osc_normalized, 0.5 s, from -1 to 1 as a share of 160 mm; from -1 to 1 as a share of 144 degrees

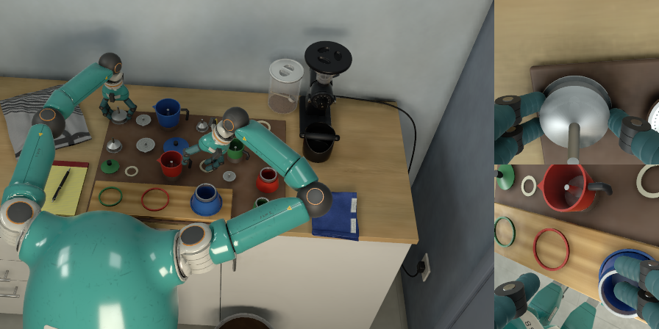R 404 -170 178, 0 47 -88, 35 -83 -44, 60, tips 0 -39 146, 12 38 147, -12 38 147. L 689 163 26, -1 -1 -100, -2 -100 1, 47, tips 0 32 145, 12 -32 147, -12 -32 147. Base. Camera -676 -410 1551, 62 5 -78, 14 -99 4

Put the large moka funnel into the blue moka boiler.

[0.177, 0.165, 0.270, 0.159, 0.144, -0.168, 0.10, 0.000, 0.007, -0.004, 0.000, -0.012, 0.000, 0.000, -0.012, 0.000, -0.075, -0.027, 0.235, -0.036, 0.000, -0.011, 0.50, 0.000, -0.015, 0.003, 0.000, 0.023, -0.001, 0.000, 0.017, -0.002, 0.000, 0.000, 0.000]
